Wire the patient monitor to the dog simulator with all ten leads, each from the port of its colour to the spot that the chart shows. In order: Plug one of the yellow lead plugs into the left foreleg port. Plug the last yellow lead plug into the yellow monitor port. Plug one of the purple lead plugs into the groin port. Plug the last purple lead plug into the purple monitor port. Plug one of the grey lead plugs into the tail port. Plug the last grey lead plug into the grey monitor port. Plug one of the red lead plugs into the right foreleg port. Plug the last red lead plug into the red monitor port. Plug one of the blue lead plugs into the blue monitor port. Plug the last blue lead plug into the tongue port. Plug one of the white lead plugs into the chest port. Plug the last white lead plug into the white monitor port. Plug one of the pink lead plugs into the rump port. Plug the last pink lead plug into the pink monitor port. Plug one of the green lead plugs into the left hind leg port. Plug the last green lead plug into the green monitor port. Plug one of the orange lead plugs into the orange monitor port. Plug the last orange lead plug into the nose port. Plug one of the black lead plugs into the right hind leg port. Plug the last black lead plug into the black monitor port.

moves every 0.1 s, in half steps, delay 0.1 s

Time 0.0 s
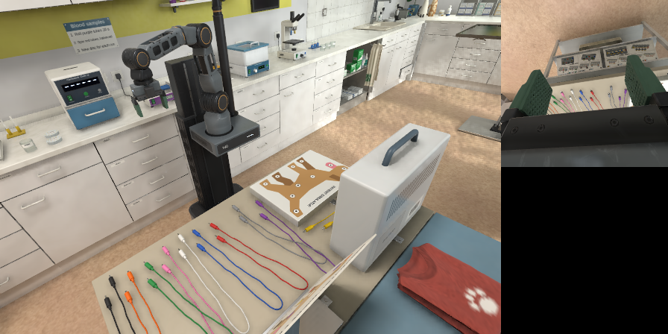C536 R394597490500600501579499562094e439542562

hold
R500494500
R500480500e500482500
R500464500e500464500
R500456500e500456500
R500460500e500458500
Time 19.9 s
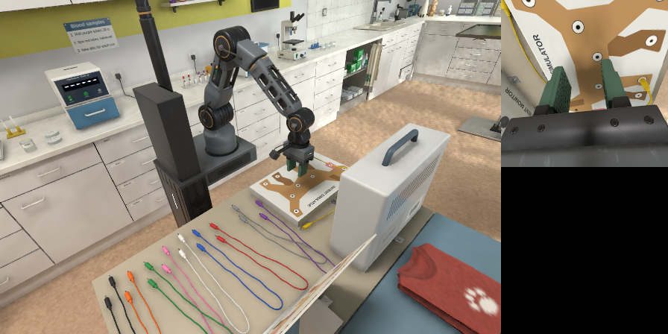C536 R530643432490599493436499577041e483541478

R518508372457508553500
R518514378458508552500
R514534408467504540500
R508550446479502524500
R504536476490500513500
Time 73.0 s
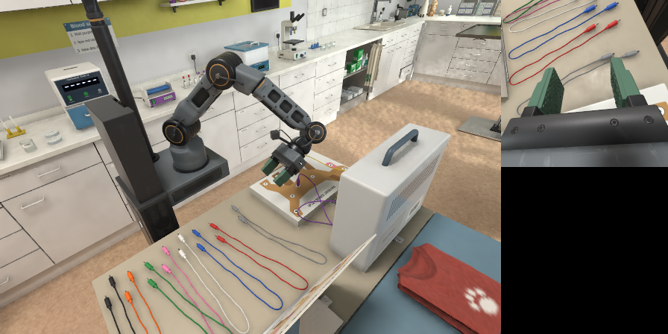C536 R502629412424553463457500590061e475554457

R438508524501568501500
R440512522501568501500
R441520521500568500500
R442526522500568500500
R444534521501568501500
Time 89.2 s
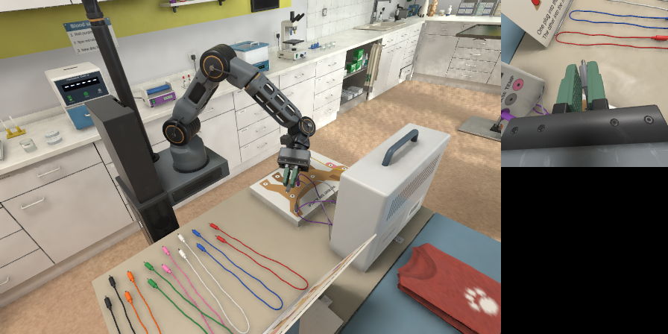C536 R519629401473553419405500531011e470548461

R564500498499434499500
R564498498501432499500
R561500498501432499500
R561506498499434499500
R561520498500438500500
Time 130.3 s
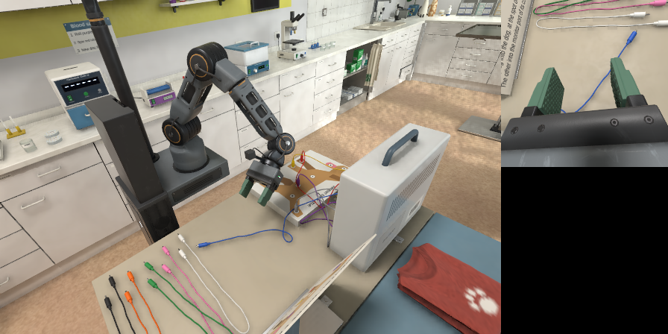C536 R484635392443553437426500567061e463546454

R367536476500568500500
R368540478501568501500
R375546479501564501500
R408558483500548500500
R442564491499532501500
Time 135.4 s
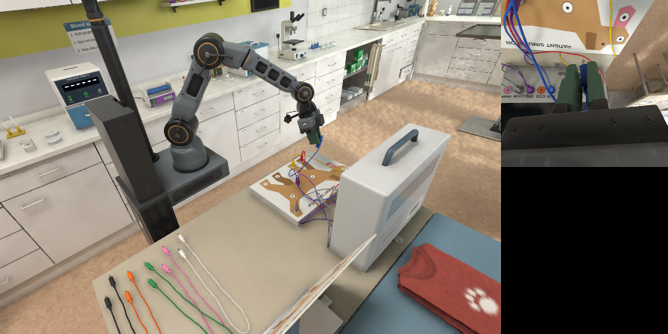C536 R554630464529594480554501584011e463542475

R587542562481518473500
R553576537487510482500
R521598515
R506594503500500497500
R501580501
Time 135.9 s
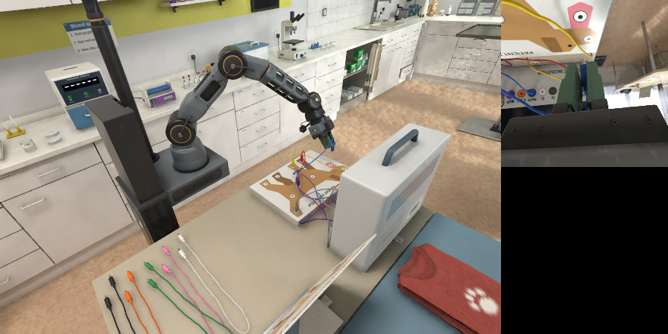C536 R570647475541585467562500578010e479555483

R500556500
R499534499
R499516499
hold
hold
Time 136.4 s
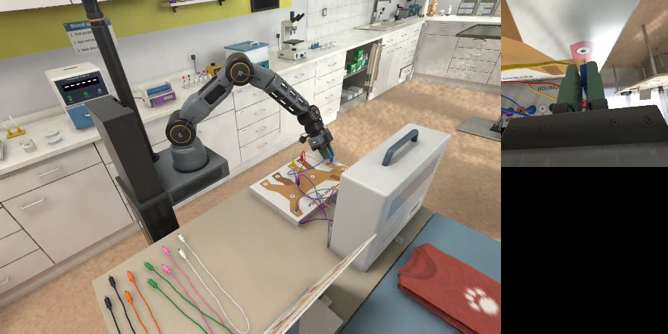C536 R570658475541585467562500578010e484561484

R499506501
R497512503
R499514501
R500510500
R500510500
R500512500
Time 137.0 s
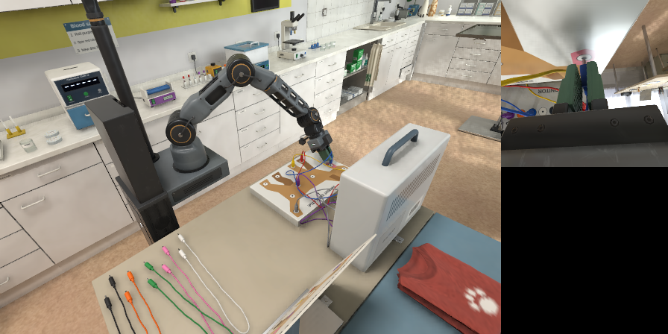C536 R570660475541585467562500578010e485562484

R500510500
hold
hold
R501512501
R501516501
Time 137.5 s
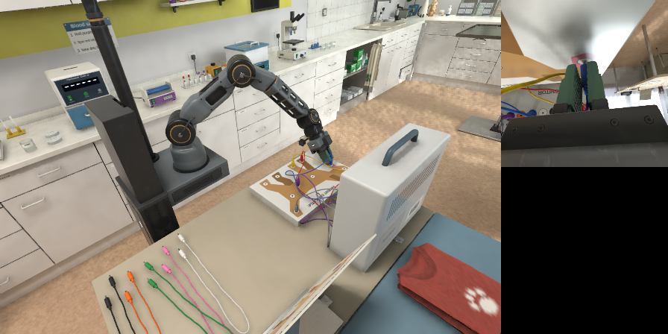C536 R569661475542585466563500578011e486563484

R501522501
R500526500
hold
hold
R497506500
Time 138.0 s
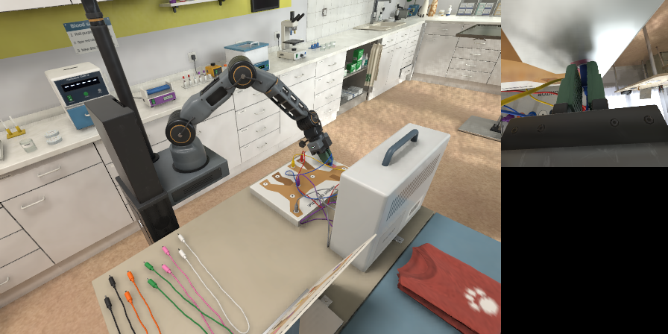C536 R570663475542584466563500578011e486564485

R497498500
hold
hold
R499500501500500500512
R499502501500500500516
hold
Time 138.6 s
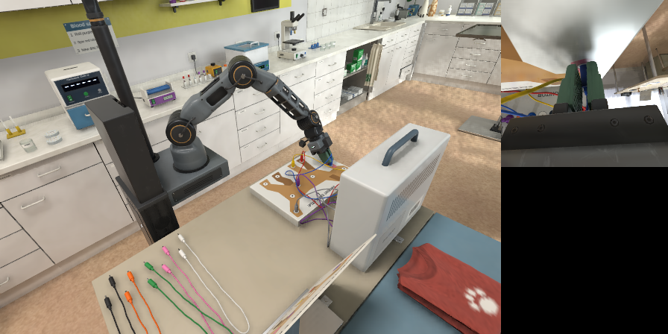C536 R570663475542585467562500578010e486564484

hold
hold
hold
hold
R500496500
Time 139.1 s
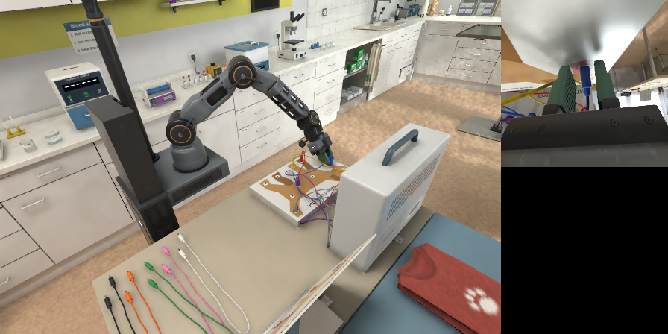C536 R570663476541585467562500578026e486564484

R494470503
R490442507
R486414512
R482398513
R478394514
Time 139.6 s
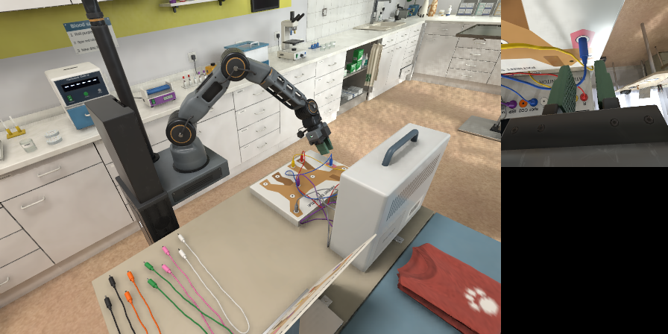C536 R567649477542585467562500578026e481557484

R470400508503502503534
R439432480510504513500
R407464449517504522500
R392490434522504527500
R387502430524506529500
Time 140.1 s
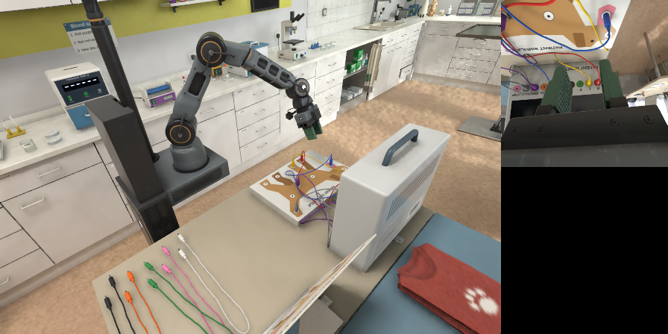C536 R551630472532591474564500577042e463542480

R383508428526506531500
R382508427524506529500
R383506428524506529500
R384506430524504529500
R386506428524504529500
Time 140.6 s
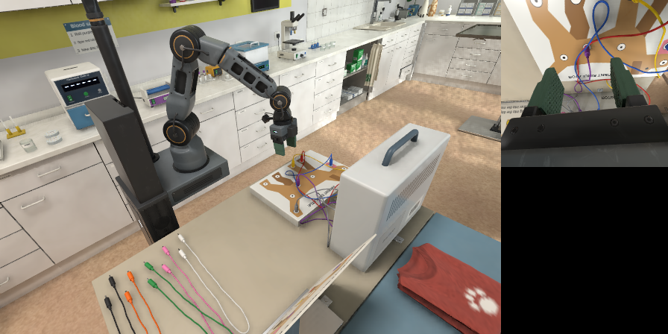C536 R519631452505600496568499573060e448535472

R386506428524506529500
R382506427526506528500
R383506428526506528500
R383510428526506528500
R386514428526506528500
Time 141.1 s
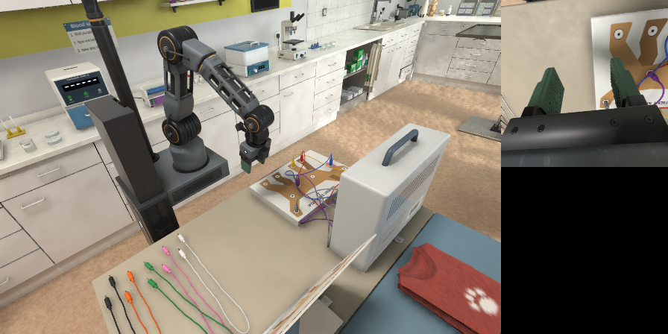C536 R487632433481596521572499570060e441534464

R383520428526506528500
R384526430526504528500
R387528430526504528500
R387528430527504526500
R387528430527504526500
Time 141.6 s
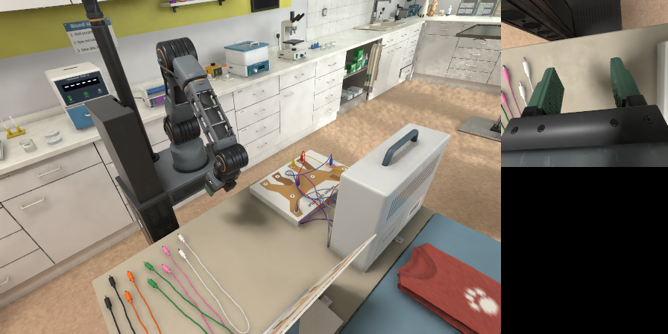C536 R456638414461580545575499566060e443539447

R386528428527504526500
R390532429526504525500
R396538435526504522500
R426548453517502517500
R456554474509500511500
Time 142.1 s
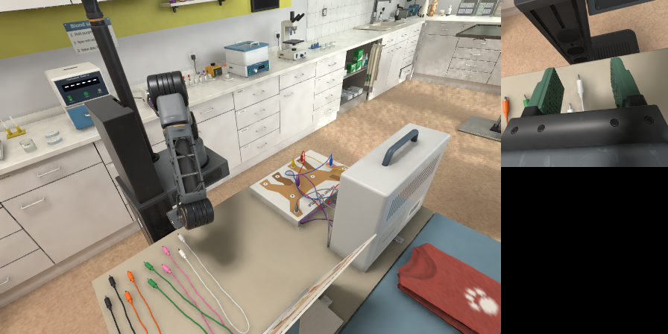C536 R428647396450557565579499562060e439555422

R480538489503500506500
R493516496501500501500
hold
hold
R500510500500498500463
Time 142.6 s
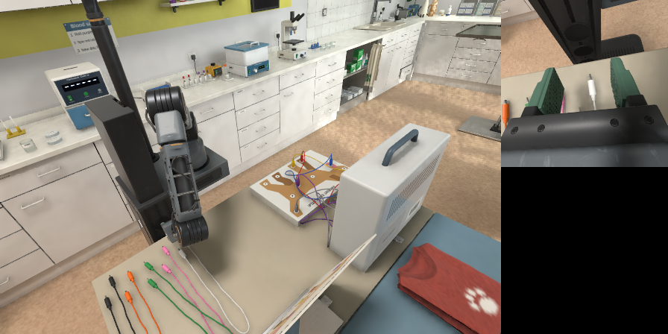C536 R424653394448553567579500562060e437563415

R501522499
R503538497500496500500
R504550499
R503548500499496501500
R500540500
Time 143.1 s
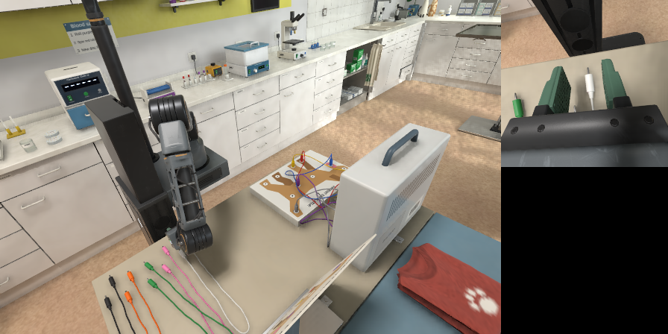C536 R425662394446553566577500564037e439568412

R501534499
R501532499
R500526500
R499516501499500499477
hold
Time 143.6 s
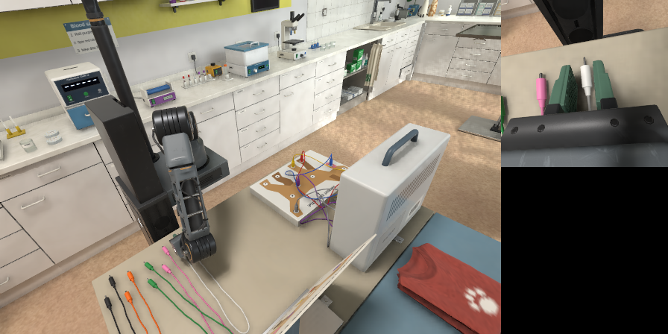C536 R425671393445553565577500564023e440575408

R500504500
hold
hold
hold
hold
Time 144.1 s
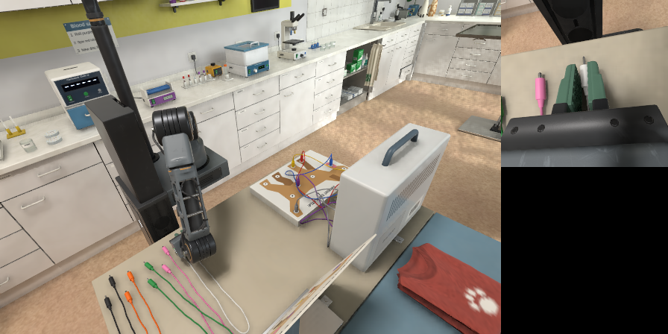C536 R425671393446553565577500564012e440575408

hold
R499490501
R499470501500500500500
R500442500
R503420503
R516414510496502496500
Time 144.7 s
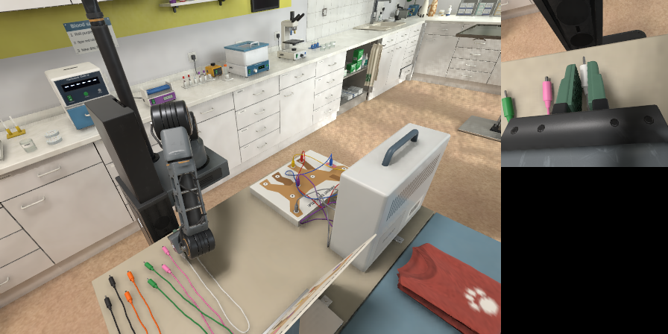C536 R425664393445553565576500564012e439570411

R537418519491506492500
R570436540483510486500
R600454555473516479500
R613466562467518476500
R614470561467520476500
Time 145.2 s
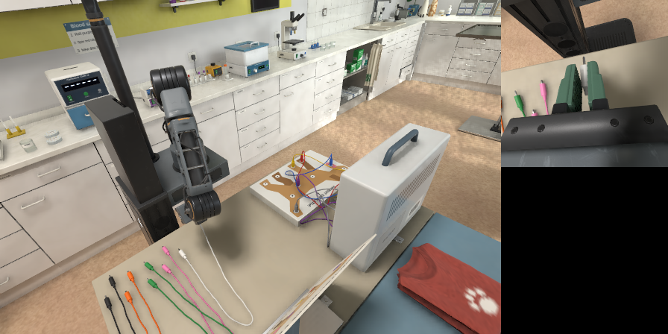C536 R439645401456567560581501559012e441551428

R614470561467520476500
R617468561466520478500
R615468559466518481500
R615470559463518481500
R617474561463520481500
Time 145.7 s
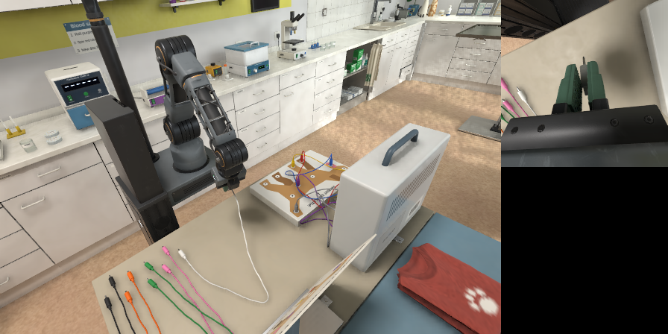C536 R470636418480590538590501544012e442537451

R617480561463520484500
R617486561462520485500
R617490561462520485500
R617492561460518486500
R617494558459518488500
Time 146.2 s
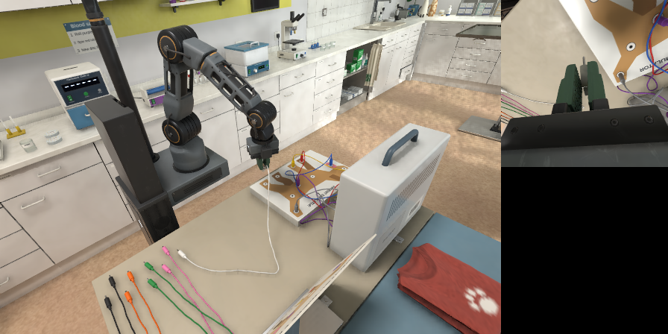C536 R502631434497600504596501527012e442534466

R618494559460518489500
R617492561459518491500
R615492562457520492500
R611498561459518494500
R594526550465514496500
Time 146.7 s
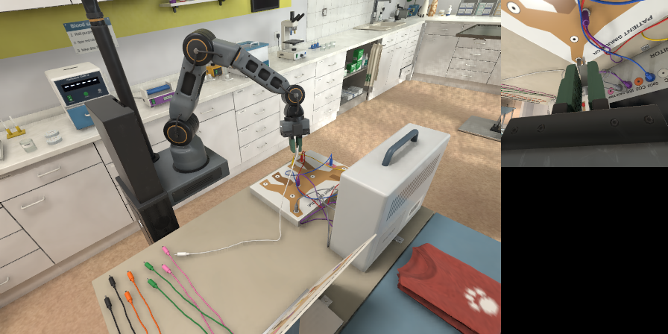C536 R530629449502595469599501511012e459540474

R573560537473512499500
R540588519484506499500
R514600505
R500590500
R499568499
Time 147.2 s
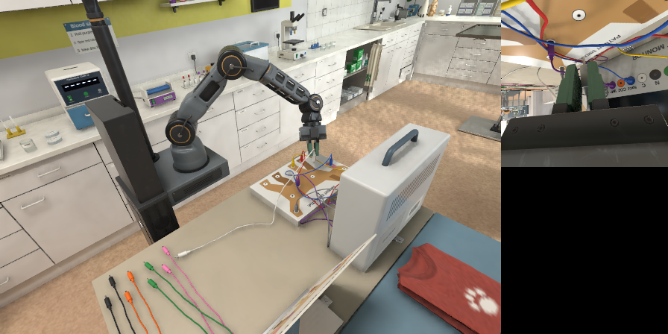C536 R549646459500585447600500500012e480555481

R500542500
R500524500
R500510500
hold
hold
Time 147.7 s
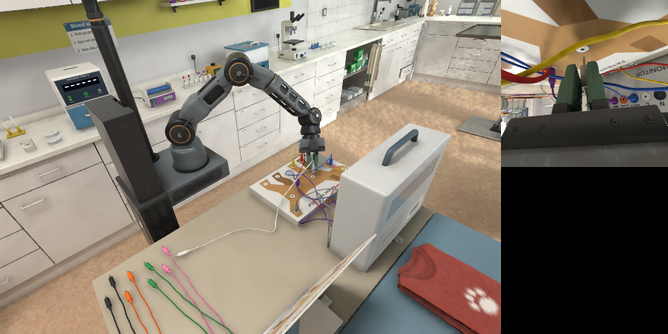C536 R549657459500585447600500501012e484560481

R499504501
R499510504
R499510504
R499508501
R500510500
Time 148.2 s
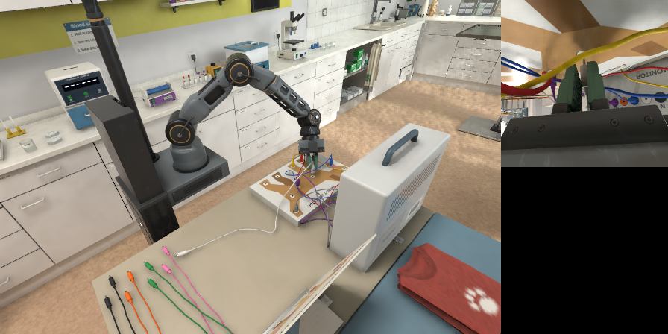C536 R549658459500585447600500501012e484561481

R500514500
hold
R500510500
hold
hold
R500500500
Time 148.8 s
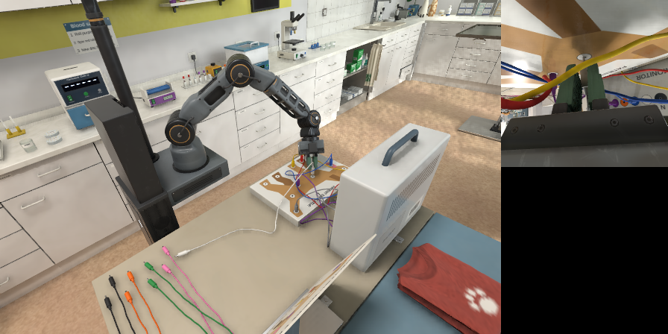C536 R549659460500584446600500500012e485562482

R500490500
R500490497
R500494494
R501502496
R501506499
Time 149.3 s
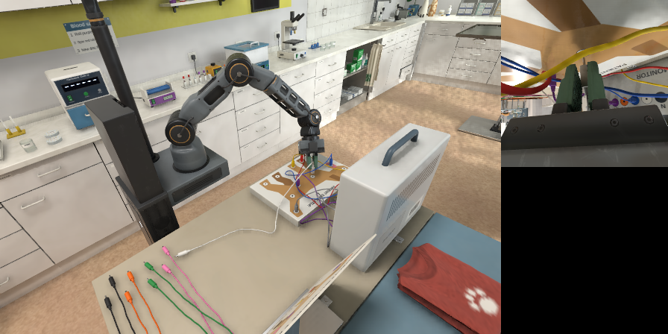C536 R549658459500585447600500501012e484561481

R500510500
R500512500
R500510500
hold
hold
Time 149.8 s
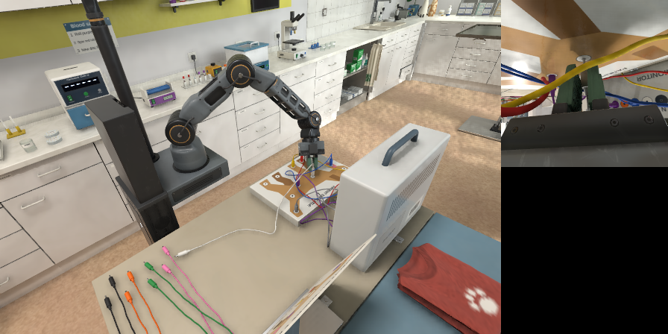C536 R549660459500585447600500501012e485562481

R500514500
R500524500
R500524500
R500522500
R500520500
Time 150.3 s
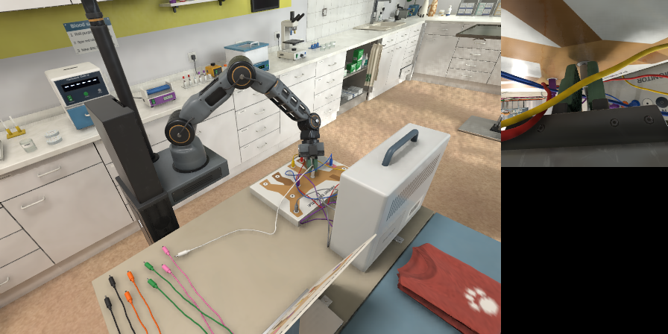C536 R549663459500584446600500500012e486563481

hold
R500506500
R499500499
R499498499
hold
hold
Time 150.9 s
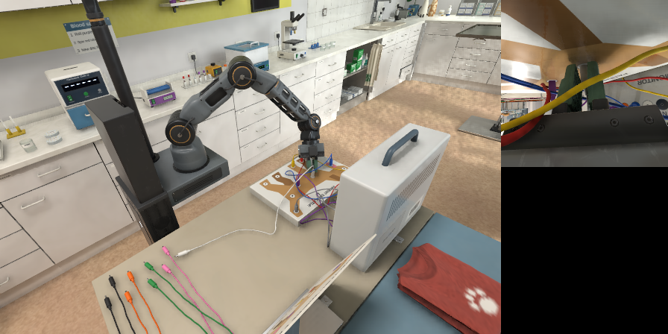C536 R549663459500585447600500501012e486563481

R500502500
R500504500
R500510500
R500516500
hold
hold
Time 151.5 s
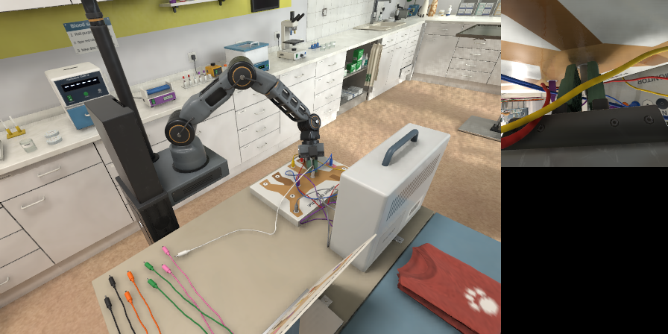C536 R549663459500584446600500500012e487564481

R500510500
R500506500
R499504499
hold
hold
R500502500
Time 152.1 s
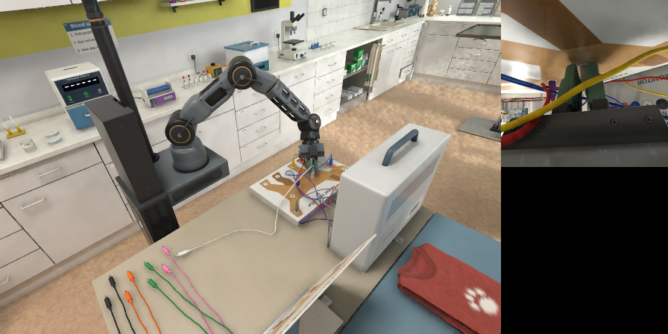C536 R549663459500584446600500501012e486563481

R500500500501500501510
R500500500501500499506
hold
hold
hold
hold
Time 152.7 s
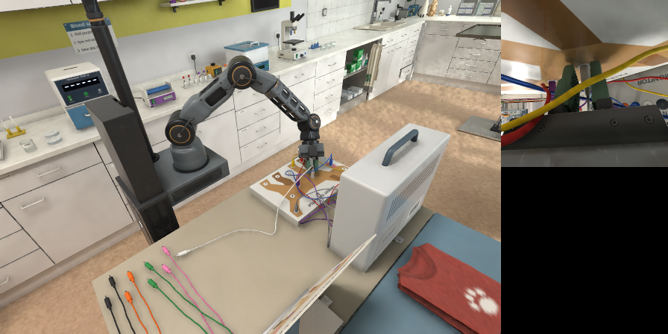C536 R549663459501585447600500501018e486563481

hold
R500496500
R500492500500500500483
hold
hold
hold
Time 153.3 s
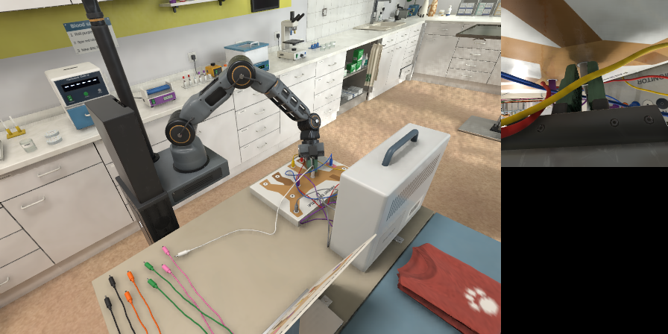C536 R549662459501585447600500501012e486563481

hold
R500502500
R500506500
R500514500
R500518500
R500520500501500501500
R500518500
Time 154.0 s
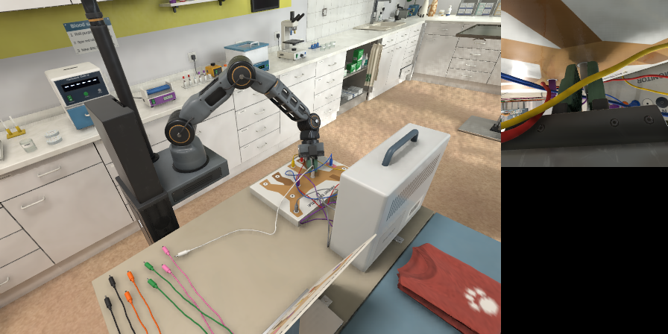C536 R549662459501584446600499500012e486563481

R499510499
R499502499
R499500499
hold
hold
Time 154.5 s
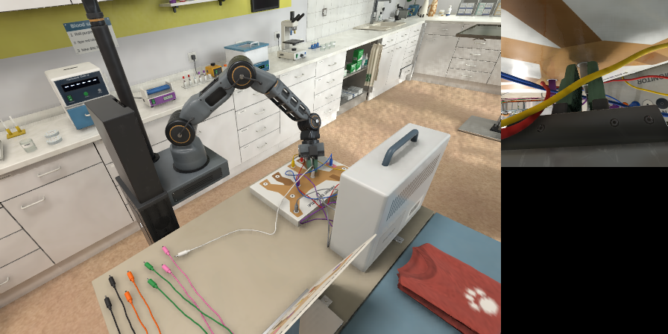C536 R549662459501585447600500501012e486563481

R500498500
R501496501
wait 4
R501494501
R500492503
hold
hold
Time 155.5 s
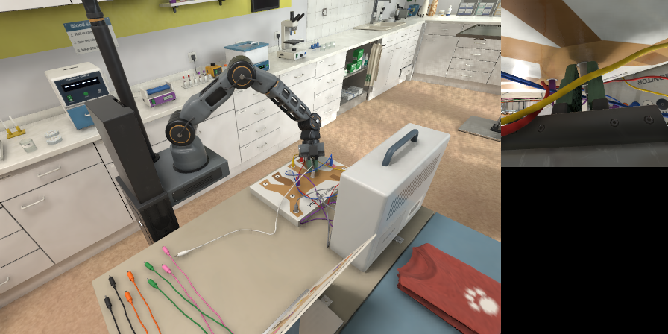C536 R549662459500585447600500500012e486563481

R500496503500500500511
R501498501500500500515
hold
hold
hold
R499502501
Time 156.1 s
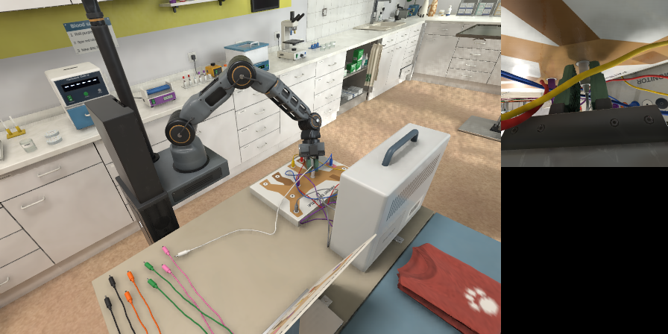C536 R549662459500585447600500500020e486563481

hold
R499498501
R499482504
R499458510
R499426516
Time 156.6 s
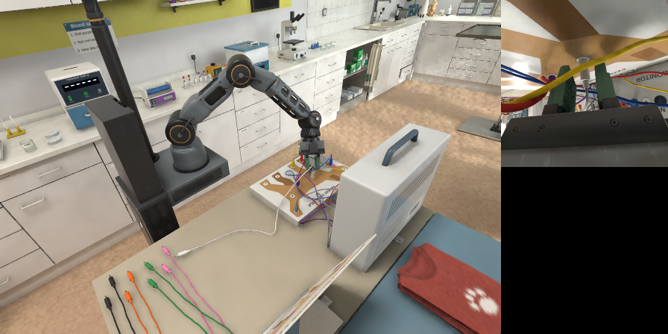C536 R549659460500585447600500500027e485562481

R499404521
R498394523
R495396520503498500534
R470408510517490503500
R439422497533480504500
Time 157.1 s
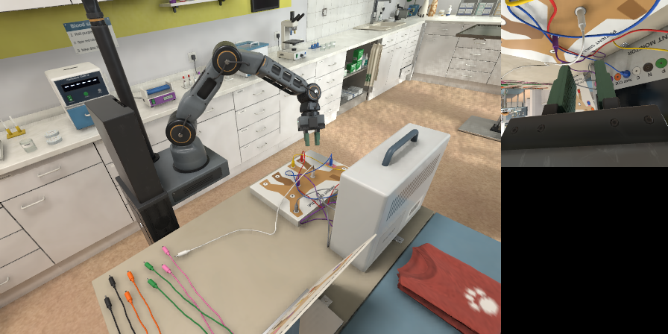C536 R548633465501586450600500502027e475551483

R416440483545470505500
R406458476550466509500
R399464472551464513500
R393466466551462516500
R386474454543456516500
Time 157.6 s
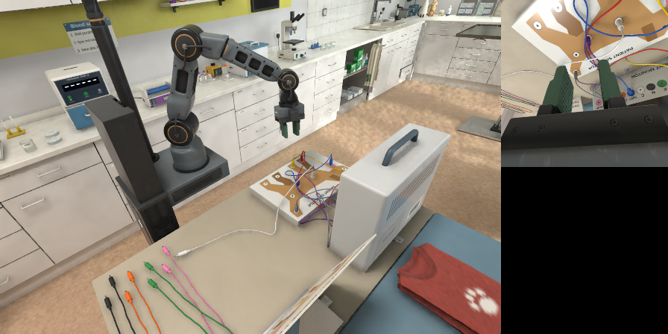C536 R524618460502600492595500532039e448535474

R386486442530454515500
R389500434517454514500
R391510425507452510500
R390516418503452506500
R393518415500452503500
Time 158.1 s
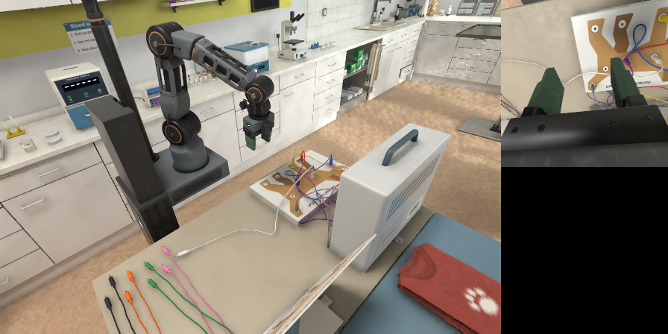C536 R493616443490599511572499570061e431531473

R396520415499452501500
R397520417497454503500
R394522414499452507500
R397526414502452513500
R401536410503454523500
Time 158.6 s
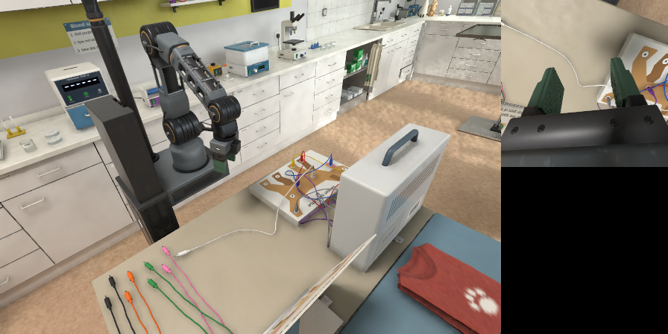C536 R465622420485599506534499594061e425531475

R407544409505456535500
R420550413504460548500
R429552415501464557500
R437554416498468559500
R441554417495470559500
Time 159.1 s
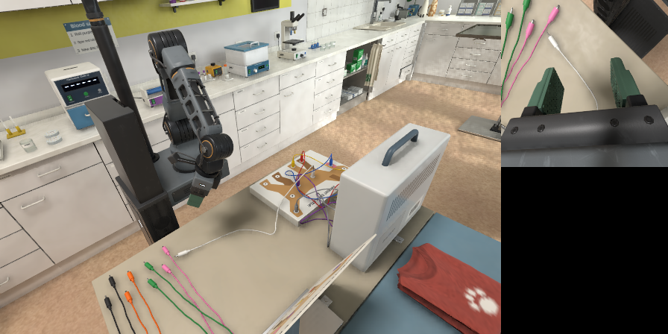C536 R442634397447585499497500600061e435535456

R445562419491470558500
R452568426488470553500
R468564450491478535500
R486552478495490517500
R494532494
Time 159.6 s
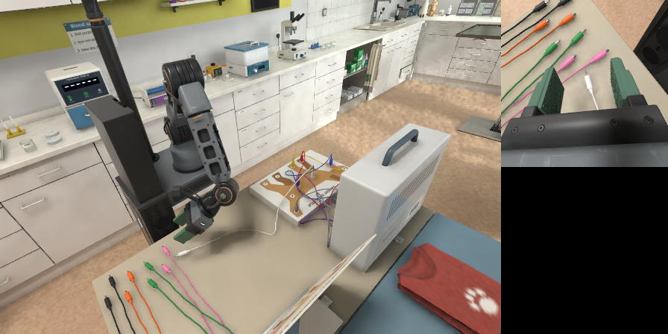C536 R431650379419555479475500597061e448550432

R499512499499498501500
hold
hold
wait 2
R499502499
R500504497
